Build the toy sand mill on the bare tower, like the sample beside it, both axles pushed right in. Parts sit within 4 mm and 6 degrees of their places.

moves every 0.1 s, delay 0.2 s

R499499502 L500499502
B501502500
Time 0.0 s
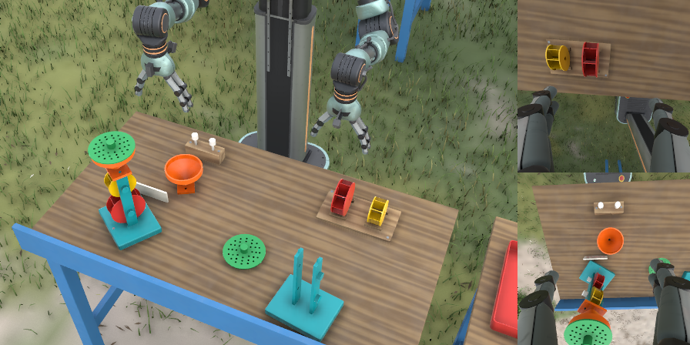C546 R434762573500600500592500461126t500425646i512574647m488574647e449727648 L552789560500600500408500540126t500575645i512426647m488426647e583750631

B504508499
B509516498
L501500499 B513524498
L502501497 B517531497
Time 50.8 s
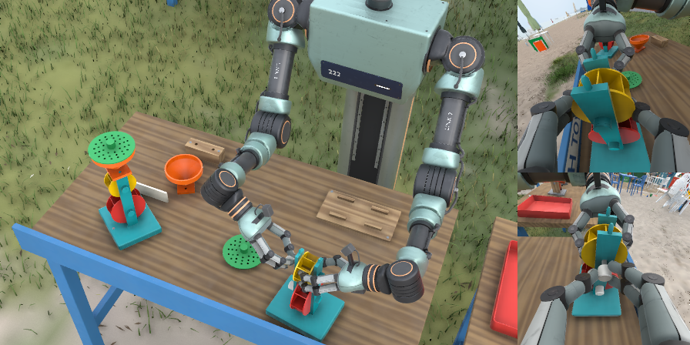C546 R515802470569549446447483417011t500485645i512514647m488513646e506790573 L527803462418541539552526582051t500538645i512475646m488466646e606783512

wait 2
Rt500506498i500494498m500495499 Lt500494499i500505499m500505499
Rt500500499i500499500m500499500 Lt500501500i500501500m500501500
Rt500498500i500501500m500501500 Lt500502500i500499500m500499500
Rt500498500i500503500m500503500 Lt500502500i500497500m500497500
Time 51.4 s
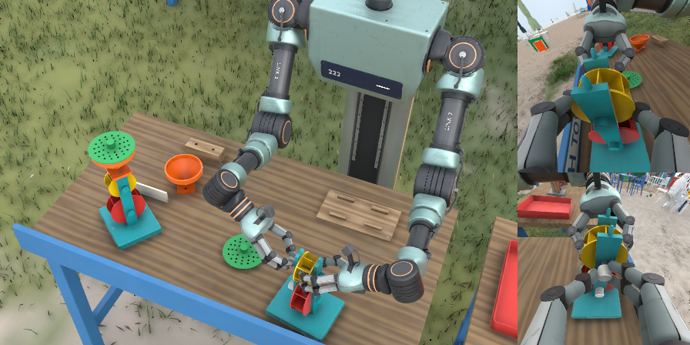C546 R515802470569549446447483417012t500485645i512514647m488513647e506791573 L527803462418541539552526582052t500539645i512474646m488466646e606783512

Rt500497500i500504500m500504500 Lt500502500i500496500m500496500
Rt500492500i500508500m500509500 Lt500507500i500487500m500492500
Ri500508500m500509500 Lt500517500i500472500m500482500
Li500475500m500483500
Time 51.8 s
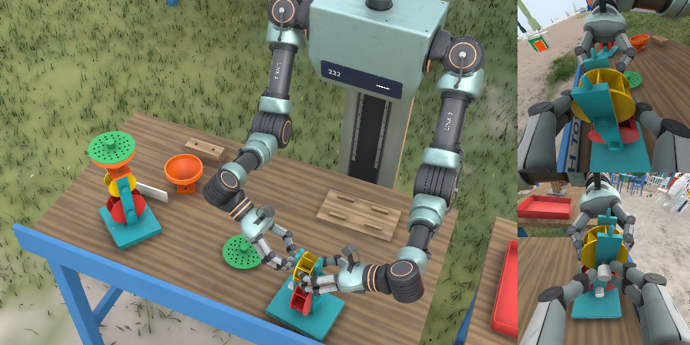C546 R515802470569549446447483417018t500482646i512517647m488516647e506791573 L527803462418541539552526582059t500542645i512471646m488463646e606783512

Ri500503500m500503500 Lt500508500i500484500m500488500
Lt500501500m500496500
Li500499500
hold
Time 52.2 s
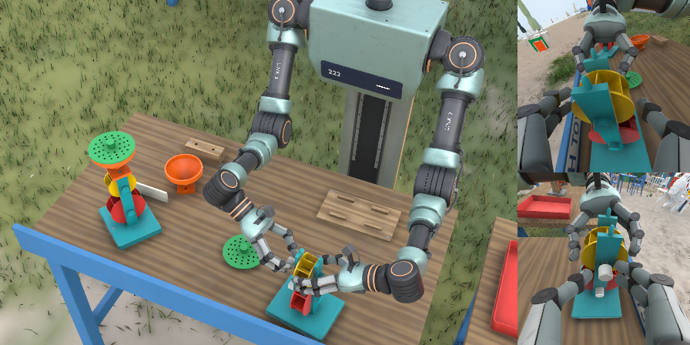C546 R515802470569549446447483417032t500475646i512524647m488524647e506791573 L527803462418541539552526582094t500557645i512446647m488446646e606783512

hold
hold
R499499502
R498499503
R495499504 L500499501
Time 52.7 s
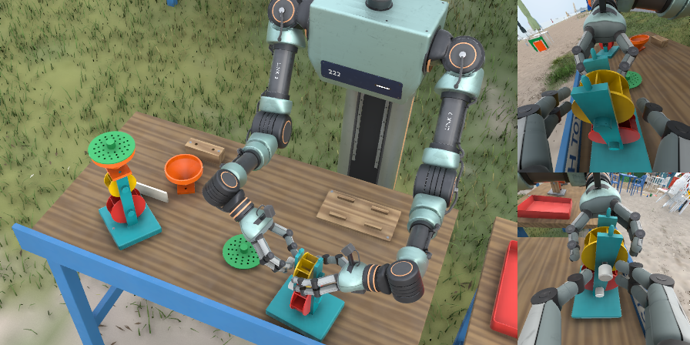C546 R515802470569549446447483417032t500475646i512524647m488524647e506791573 L527803462418541539552526582093t500556645i512446647m488446647e606783512

R491499506
R488498505
R488497501
R490496495
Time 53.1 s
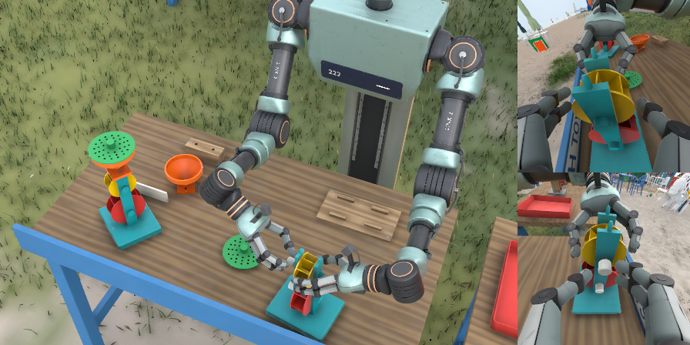C546 R512802472569549446447483417032t500475646i512524647m488524647e504791574 L527803462418541539552526582093t500556645i512446647m488446647e606783512

R491496490
R495497490
R499497492
R503498495
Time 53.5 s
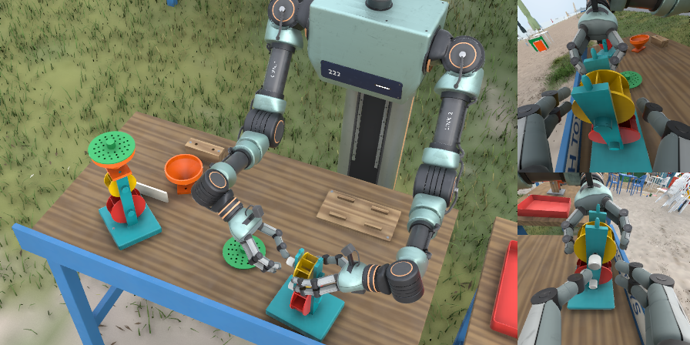C546 R508801468569549446447483417032t500475646i512524647m488524647e500787571 L527803462418541539552526582093t500556645i512446647m488446647e606783512

R505498497
R505499498
R504499499
hold
